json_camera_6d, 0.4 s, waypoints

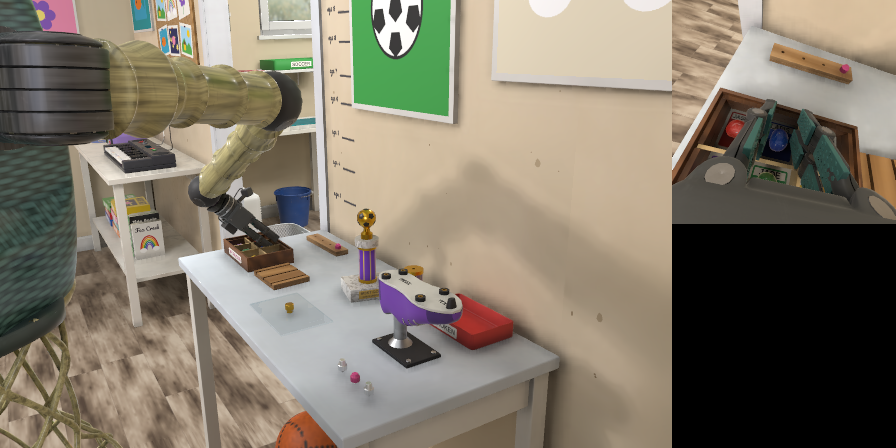R -196 40 1716, 65 55 53, 48 25 -84, 31. Base. Camera 1344, -3 -96 -29
{"arm": {"position": [-0.196, 0.040, 1.716], "rotation": [0.595, -0.796, 0.106, 0.478, 0.246, -0.843], "gripper": 0.031}, "base": [0.000, 0.000, 0.000]}

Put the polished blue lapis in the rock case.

{"arm": {"position": [-0.196, 0.035, 1.715], "rotation": [0.600, -0.794, 0.097, 0.465, 0.248, -0.850], "gripper": 0.024}, "base": [0.000, 0.000, 0.000]}
